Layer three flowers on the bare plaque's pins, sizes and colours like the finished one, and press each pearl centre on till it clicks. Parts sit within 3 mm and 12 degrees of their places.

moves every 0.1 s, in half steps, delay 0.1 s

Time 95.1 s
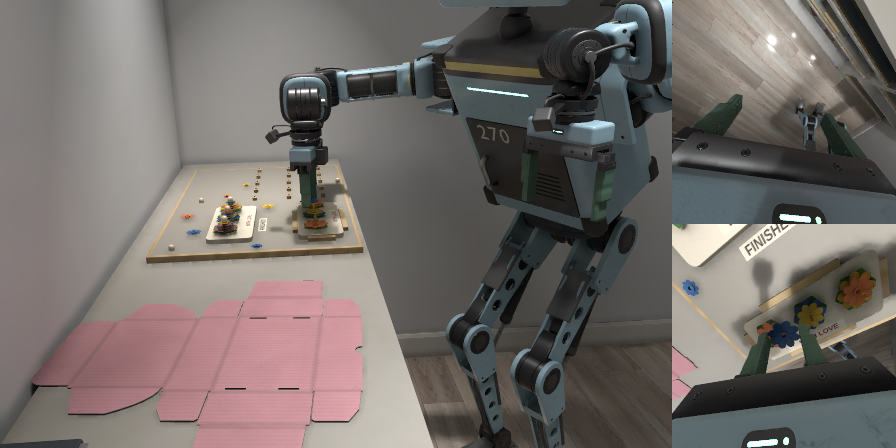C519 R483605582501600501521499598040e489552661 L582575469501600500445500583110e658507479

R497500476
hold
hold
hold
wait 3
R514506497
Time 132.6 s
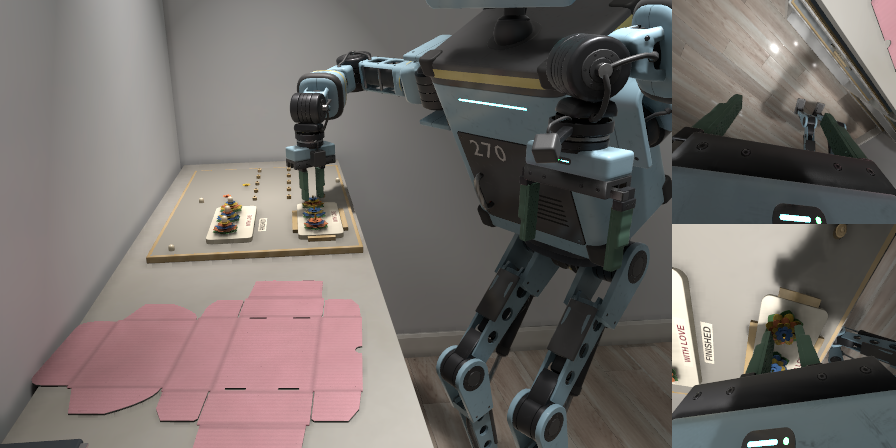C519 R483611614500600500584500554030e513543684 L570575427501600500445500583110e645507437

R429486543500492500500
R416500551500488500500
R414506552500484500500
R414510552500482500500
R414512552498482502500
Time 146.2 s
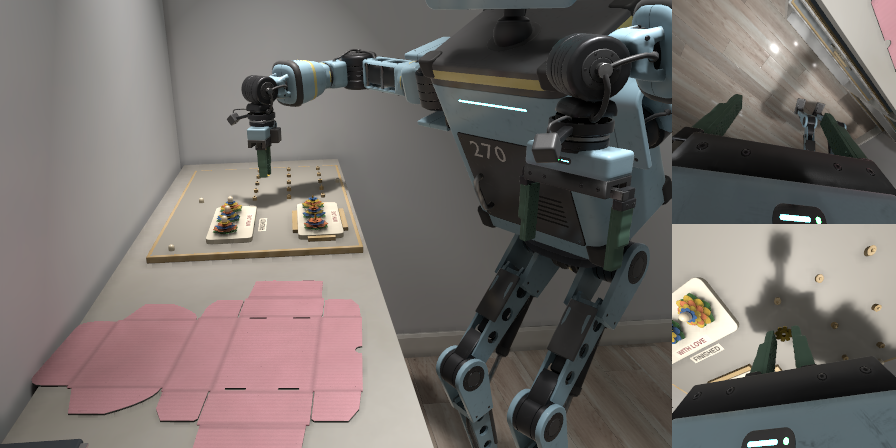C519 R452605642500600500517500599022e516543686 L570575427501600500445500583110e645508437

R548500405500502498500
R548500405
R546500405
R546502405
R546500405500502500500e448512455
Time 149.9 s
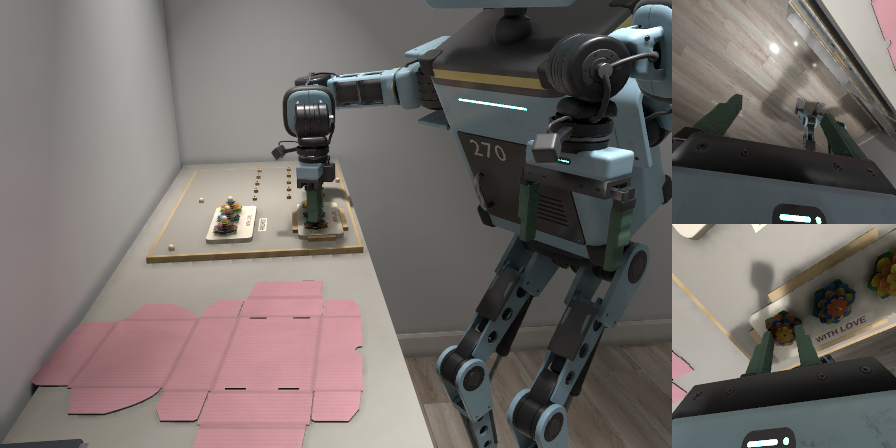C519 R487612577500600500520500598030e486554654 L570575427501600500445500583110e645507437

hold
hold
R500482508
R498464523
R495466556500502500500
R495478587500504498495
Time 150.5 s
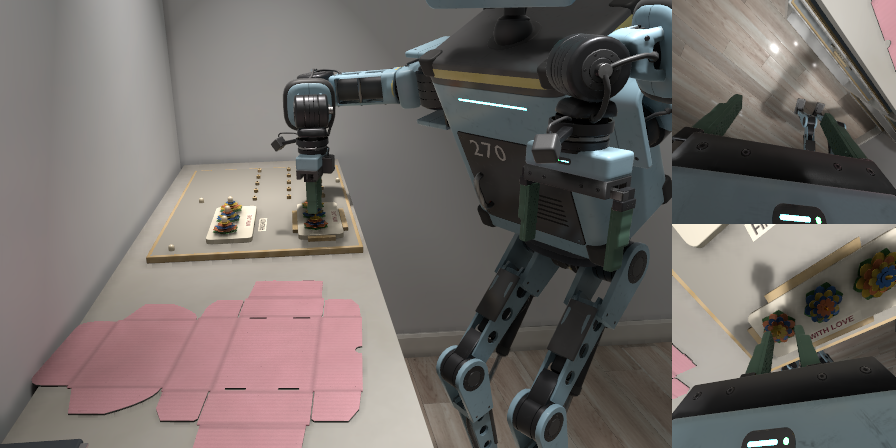C519 R486607580500600500520500598030e488552657 L570575427501600500445500583110e645507437

R494488603500506498500
R494496605500506500500
R497500607500506500500
R499500606500508500500
R503500606500508500500e599476566
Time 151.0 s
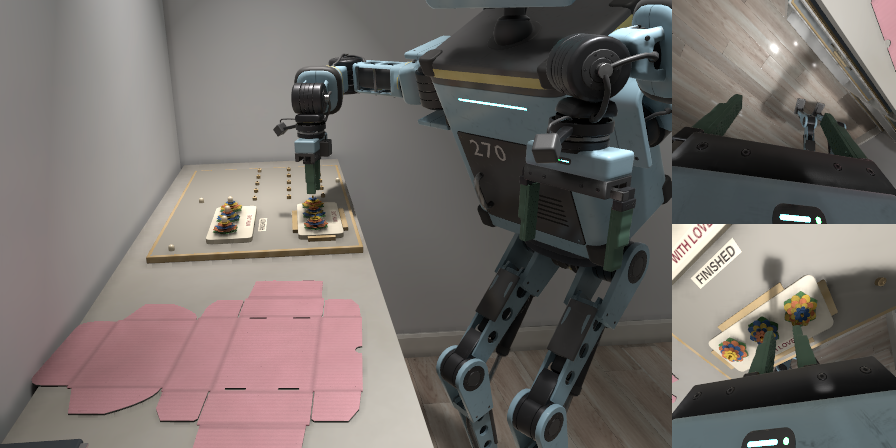C519 R485605608500600499526501597025e507545680 L570575427501600500445500583110e645507437

R506500605502508500500
R512500604502510500500
R515500605500510500500
R519498604500508500500
R521498604502508500500e600484521
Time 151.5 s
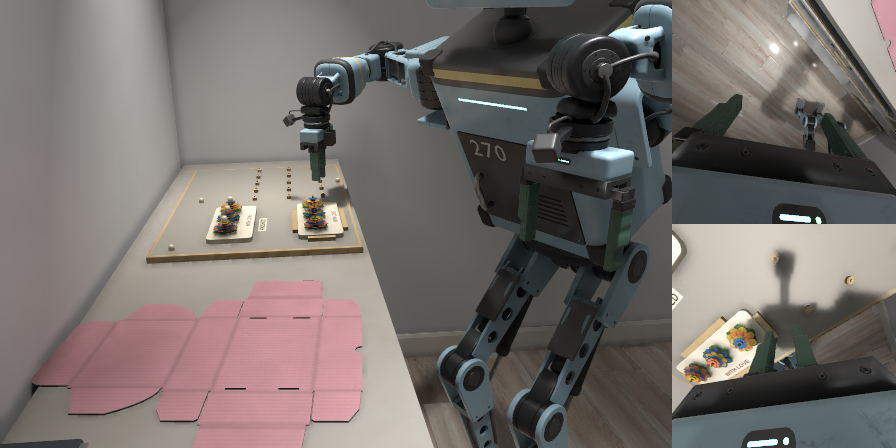C519 R487605637500600499534501594025e535538694 L570575427501600500445500583110e645507437

R522500602502510500500e595488514
R524500601500510500500e593488508
R526502603500508500500e582486500
R526504601500506500500e575490497
R523514595500506500500e560496496
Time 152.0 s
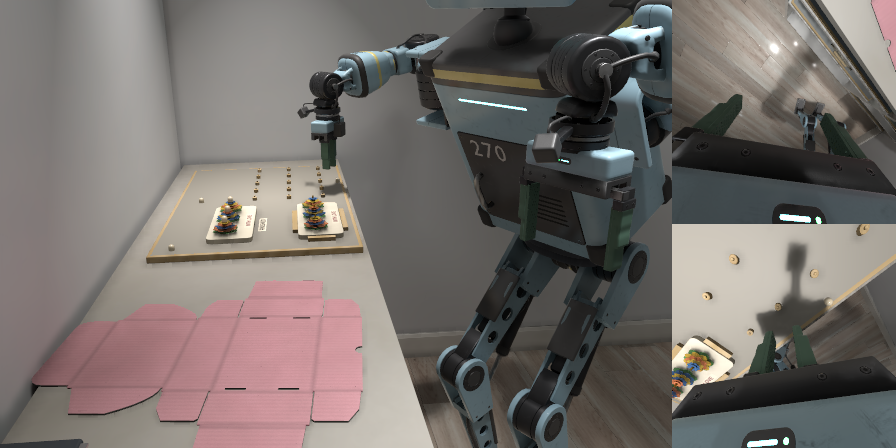C519 R494606666501600499541500591025e561534697 L570575427501600500445500583110e645507437

R521524584502506500500e546500497
R513532557502504500500
R506532529
R502520512
hold
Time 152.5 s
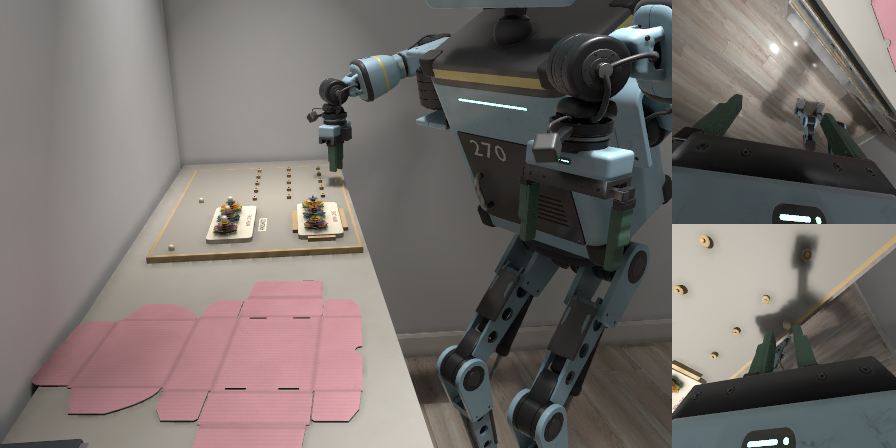C519 R498613682501600500544500590025e570534697 L570575427501600500445500583110e645507437

hold
hold
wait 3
R502514502
R505526503
R505530503
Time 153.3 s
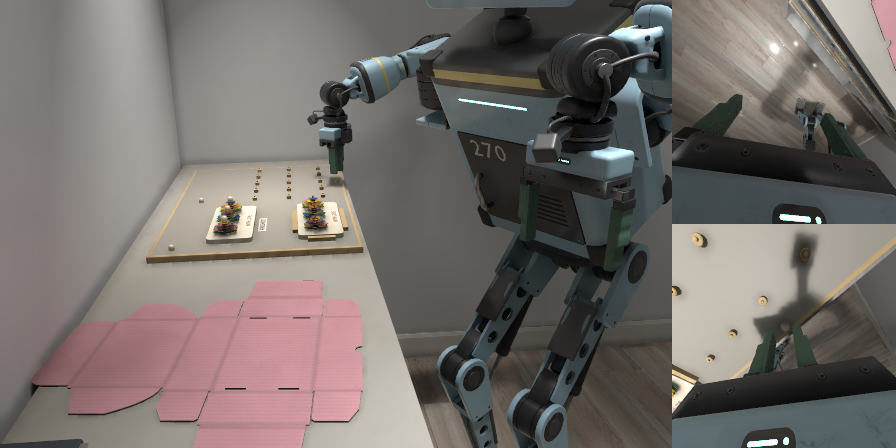C519 R498615682501600500544500590025e570534697 L570575427501600500445500583110e645507437

R502528502
R500522500e498512502
R500514500
R500506500
R500502500500502500500
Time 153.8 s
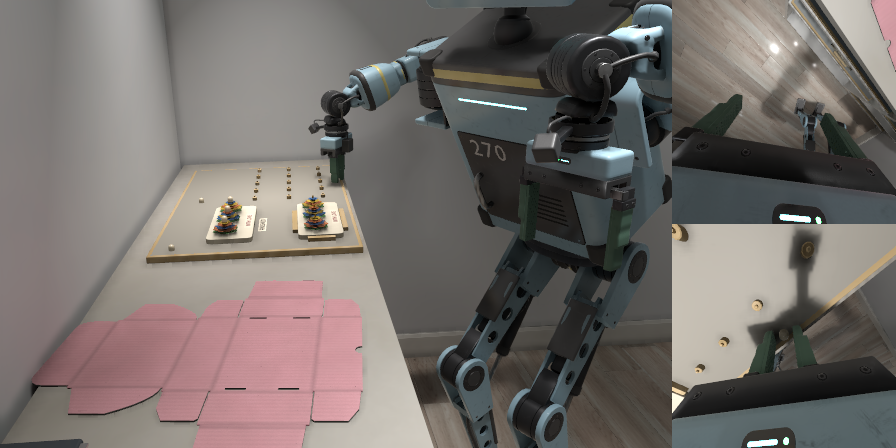C519 R499621682500600500544500590025e569536697 L570575427501600500445500583110e645507437

hold
R500500500500500500475
hold
hold
hold
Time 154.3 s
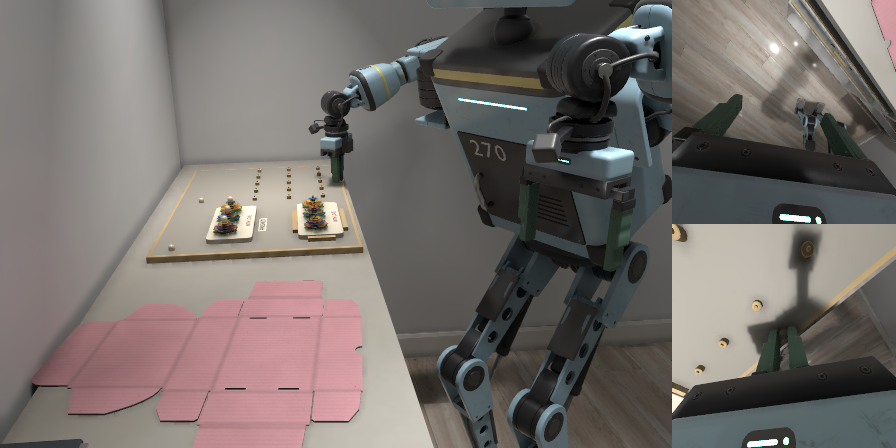C519 R499621682500600500545500589012e569536697 L570575427501600500445500583110e645507437

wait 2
R500482500
R499464496
R495444476
R489434453e496488499
R483446426e476496503
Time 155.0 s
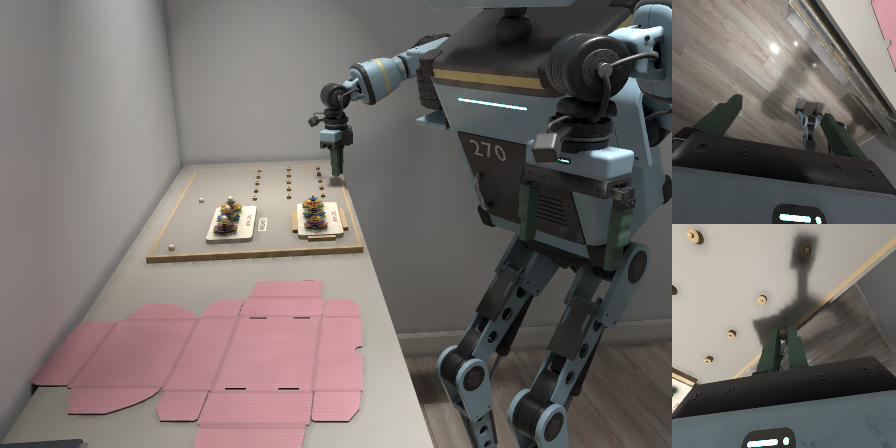C519 R499615681500600500545500589012e570534697 L570575427501600500445500583110e645507437

R477468405e452500505
R475486395e432506505
R475496393e419512502
R473500393e408518498
R475500393
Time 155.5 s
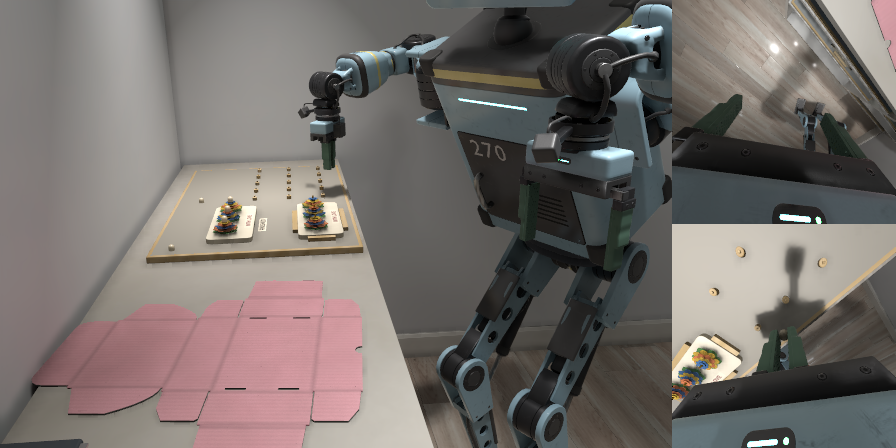C519 R493605655500600500545500589012e556534697 L570575427501600500445500583110e645507437

R475500393
R475502393
R474502397
R477500405
R483500426
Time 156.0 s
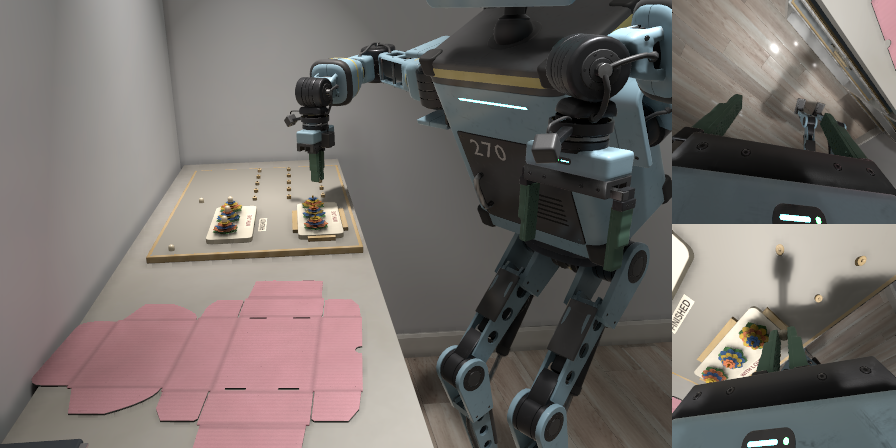C519 R486605626500600500545500589012e527540691 L570575427501600500445500583110e645507437

R488500449
R493500475
hold
R500500500
hold
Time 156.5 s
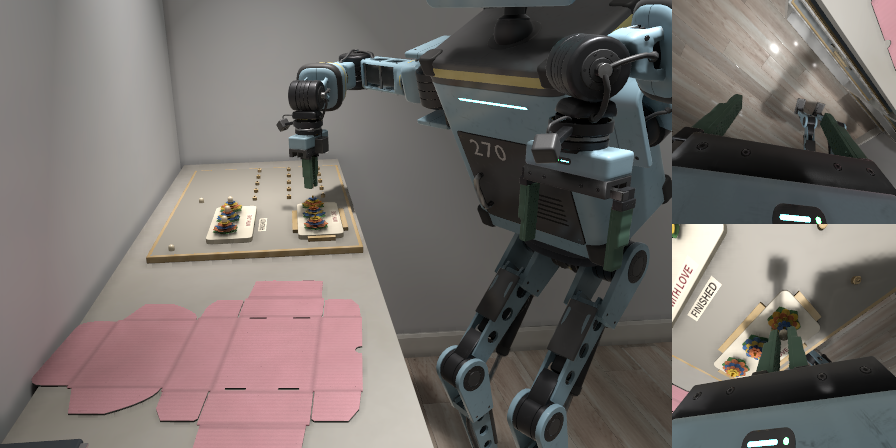C519 R483605614500600500545500589012e514543685 L570575427501600500445500583110e645507437

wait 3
R504510499
R507518496
R505520497
R500518500
R500516500
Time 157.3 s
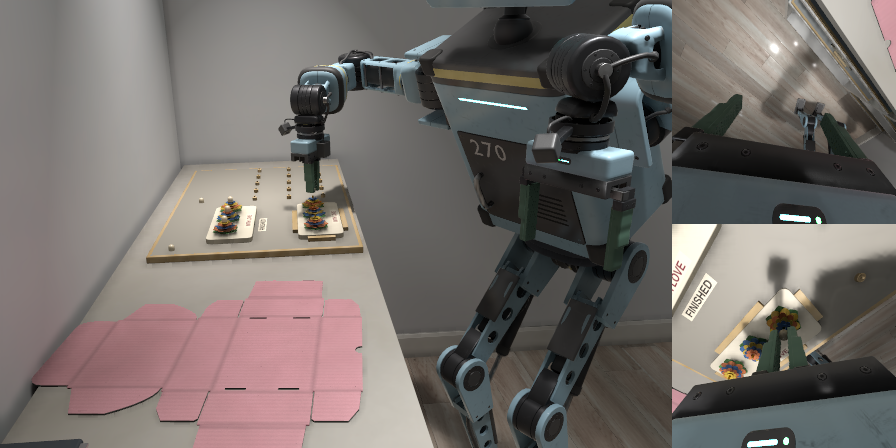C519 R484608614500600500545500589012e514543685 L570575427501600500445500583110e645507437

R500514500
R500508500
hold
hold
R500506500
R500510500
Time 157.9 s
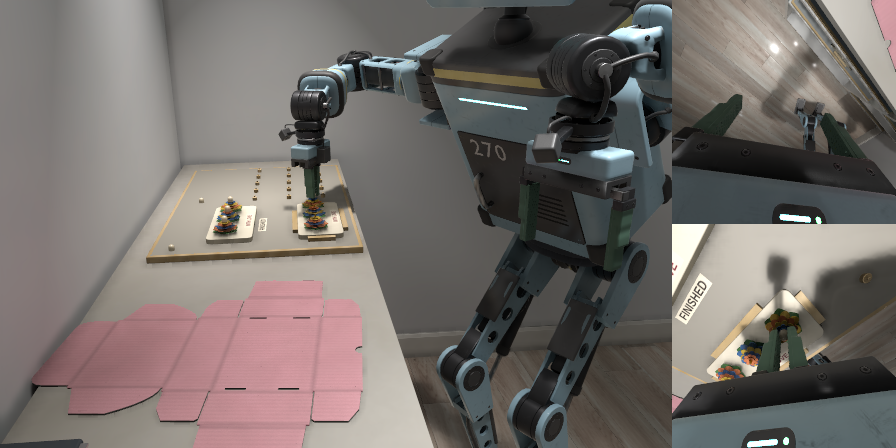C519 R484611614500600500545500589012e514543684 L570575427501600500445500583110e645507437

R500514500
R500518500
R500520500
hold
hold
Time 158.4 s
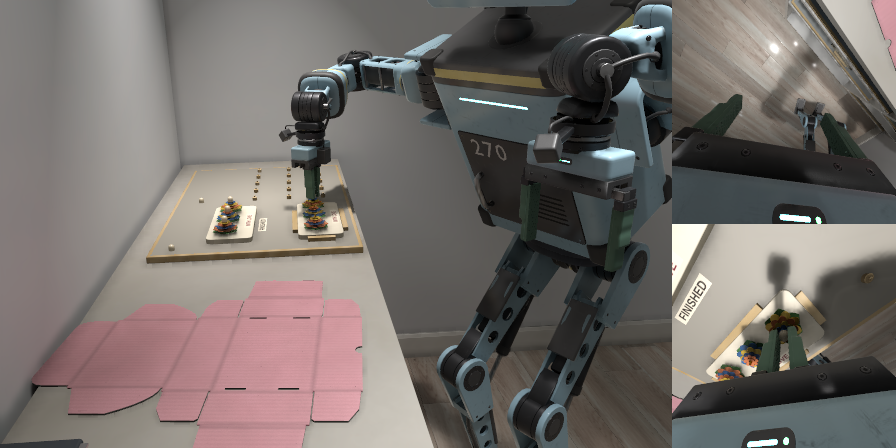C519 R484611613500600500545500589012e514543684 L570575427501600500445500583110e645507437

hold
R500504500
R500496500500500500510
R500494500500500500509
hold
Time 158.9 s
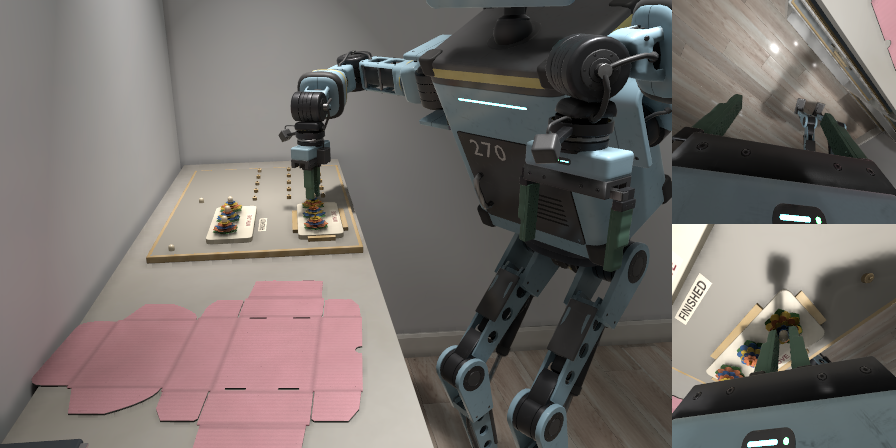C519 R484611613500600500545500589015e514543684 L570575427501600500445500583110e645507437

hold
R500498500
R500486500
R500476500
R500482500
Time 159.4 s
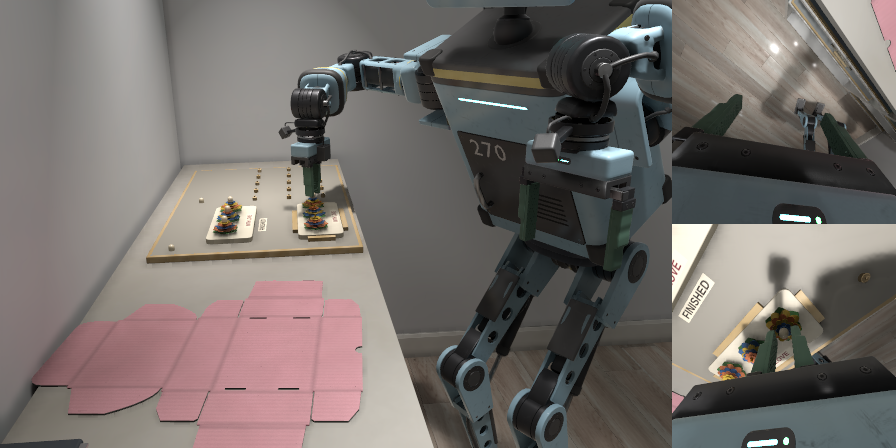C519 R484609613500600500545500589021e514543685 L570575427501600500445500583110e645507437

hold
hold
R500500500500500500486
hold
hold
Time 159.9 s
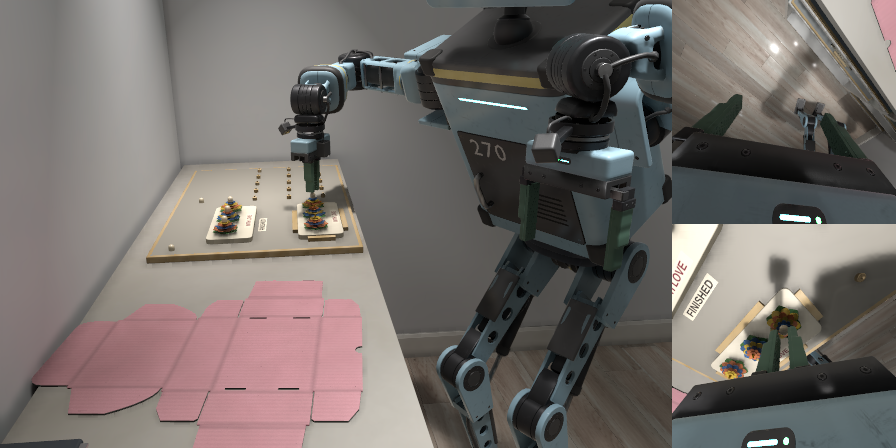C519 R484607613500600500545500589006e514543685 L570575427501600500445500583110e645507437

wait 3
R500506500
R500510500
R500514500
R500514500
R500518502
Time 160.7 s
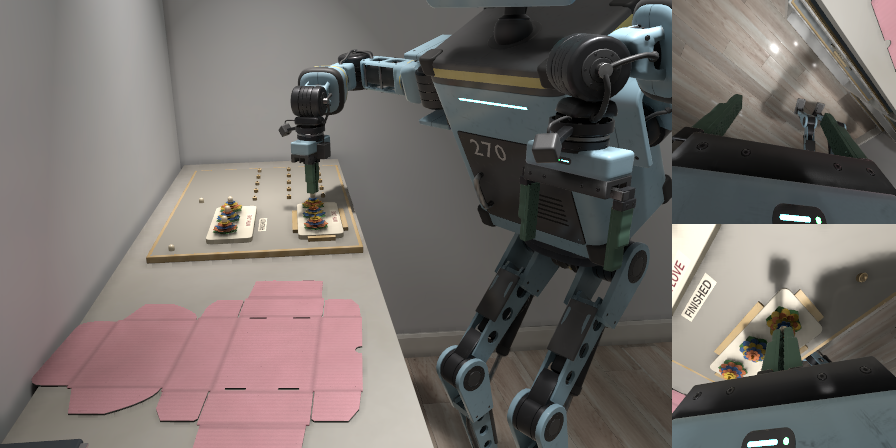C519 R484608613500600499545501589003e514543685 L570575427501600500445500583110e645507437

R500522502
R500524502502500498500
hold
hold
R500508500
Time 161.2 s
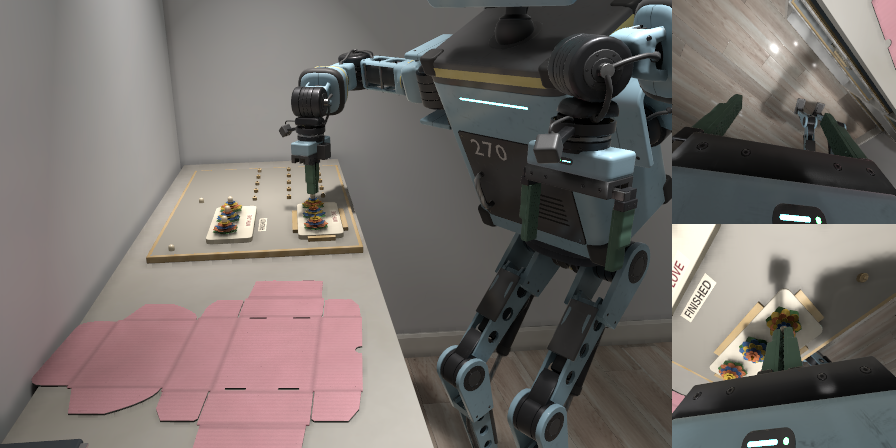C519 R484609613499600500545500589003e514543685 L570575427501600500445500583110e645507437

R500496500500500498518
R500494500
hold
hold
R500502500
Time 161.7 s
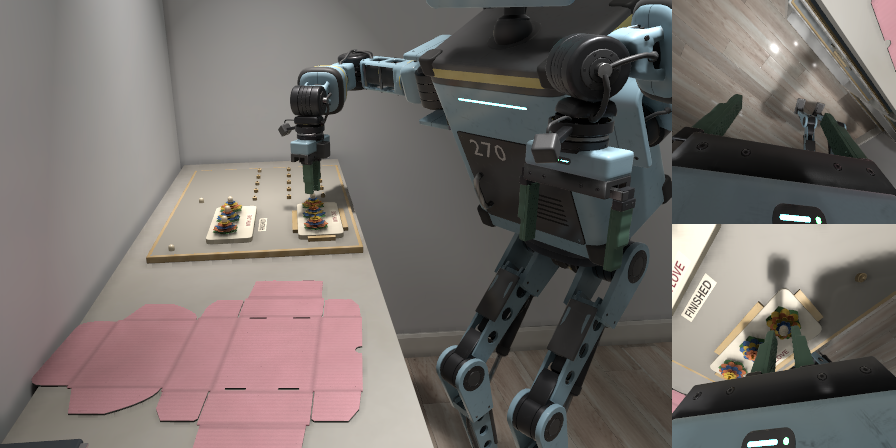C519 R484608613500600500545500589021e514543685 L570575427501600500445500583110e645507437

R498514500
R500524500
R500518500
hold
hold
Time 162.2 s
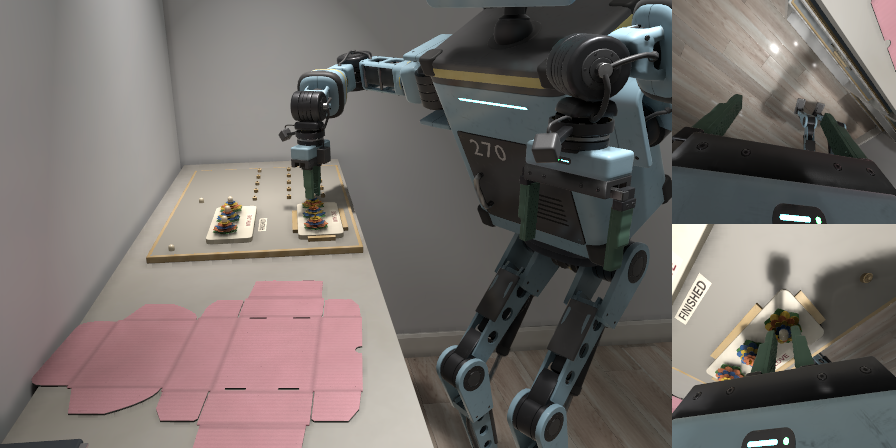C519 R484611614500600500545500589021e514543684 L570575427501600500445500583110e645507437

R500500500500500500479
hold
hold
hold
hold
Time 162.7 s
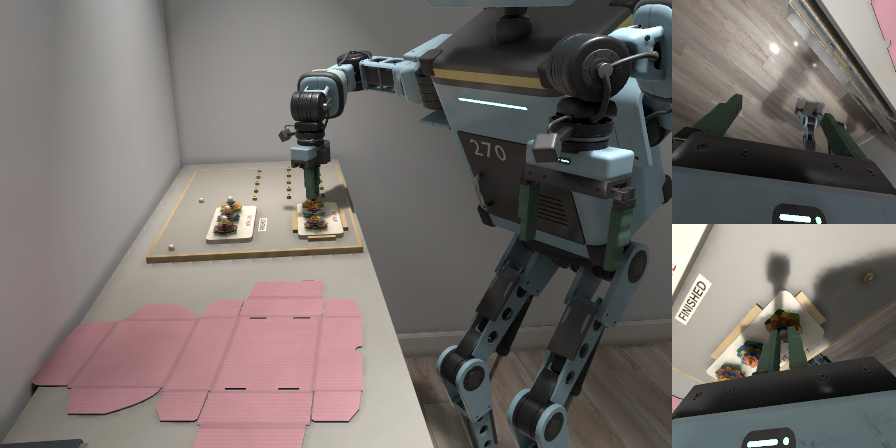C519 R484611614500600500545500589012e514543684 L570575427501600500445500583110e645507437

hold
R500498500
R500496500
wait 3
R500500500
R500502500500500500510
R500502500500500500509
hold
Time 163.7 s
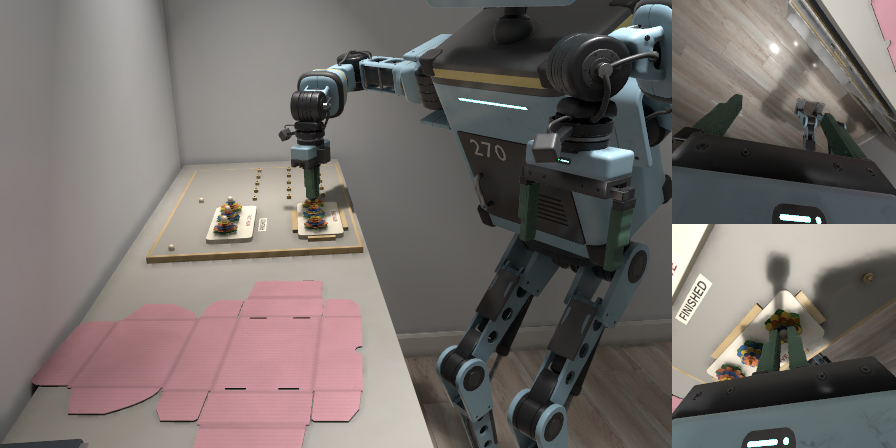C519 R484611613500600500545500589015e513543684 L570575427501600500445500583110e645507437

hold
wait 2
R493480504
R477464509500500500504
R445476519
R414496531
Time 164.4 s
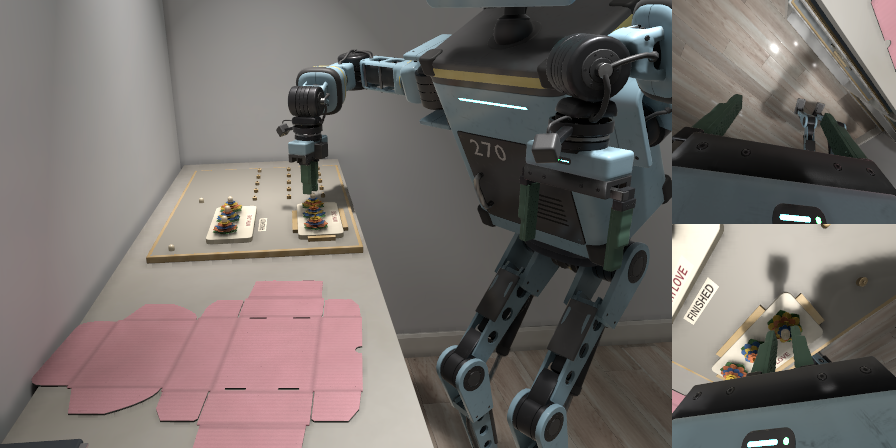C519 R482607614500600500545500589021e514543685 L570575427501600500445500583110e645507437

R397508537
R395510537
R395510537
R395510537
R395512537
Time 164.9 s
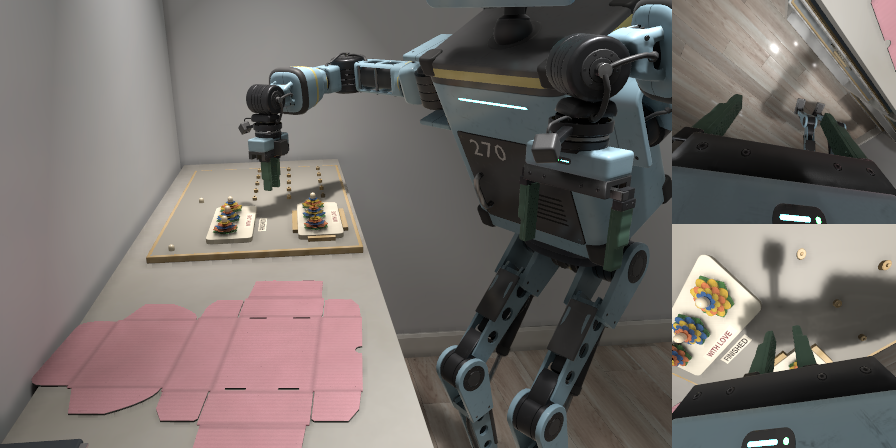C519 R458608623501600500545500589025e508545680 L570575427501600500445500583110e645507437

R395512537
R395512537e455512456
R397512537500500502500e451510447
R401508534498500502500e450508441
R411512532e448512433
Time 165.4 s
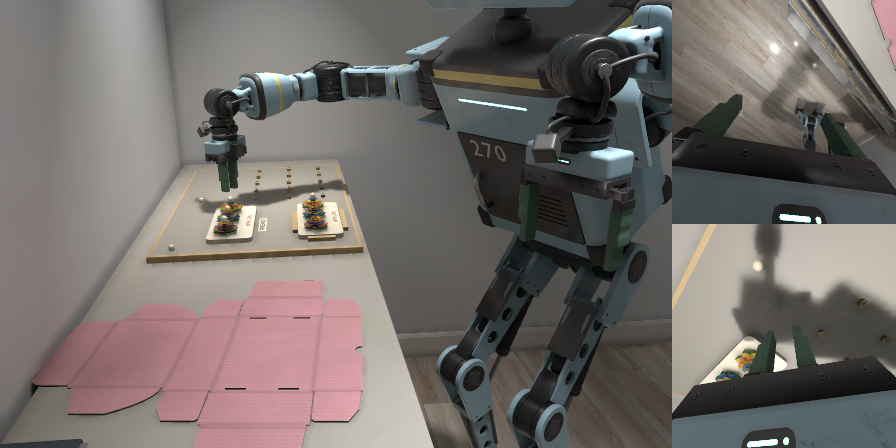C519 R427611634501600500545500589025e496549669 L570575427501600500445500583110e645507437

R425508525
R447508519
R469504510
hold
hold
